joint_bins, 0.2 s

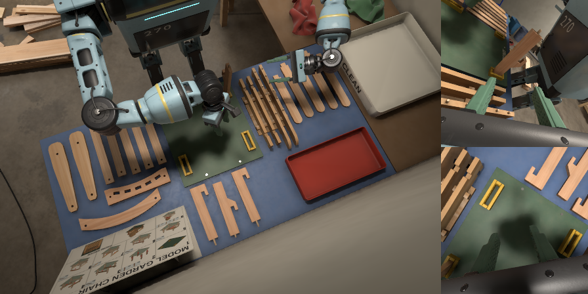R joints 103 12 -88 104 -116 86 47, 462 44 151, 31 12 -94, 69 -71 14, 49. L joints 64 77 -61 103 -33 82 -73, 334 290 165, -36 -87 -35, -87 17 46, 60. Torso joints 450. Base. Camera 782 -126 1112, -25 13 -96, 38 93 3

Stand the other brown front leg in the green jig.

120 132 126 109 105 120 153 114 128 128 128 128 128 128 128 139 128 128 128 128
